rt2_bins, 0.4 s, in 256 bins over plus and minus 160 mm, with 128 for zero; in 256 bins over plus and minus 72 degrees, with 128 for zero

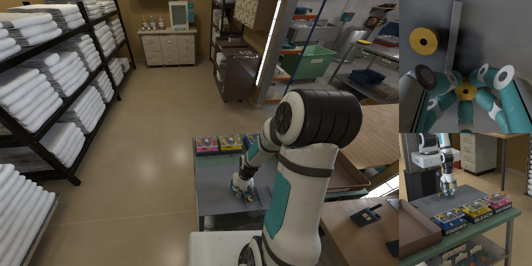R 399 -35 881, 0 0 -100, 63 78 0, 23, tips 0 -19 147, 19 -6 147, 12 16 147, -12 16 147, -18 -5 147. Base. Camera 24 185 1674, 72 -2 -70, -2 -100 0

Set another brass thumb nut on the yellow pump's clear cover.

0 128 128 128 128 128 128 247 128 132 125 121 131 123 124 122 124 132 122 124 135 130 123 128 128 128
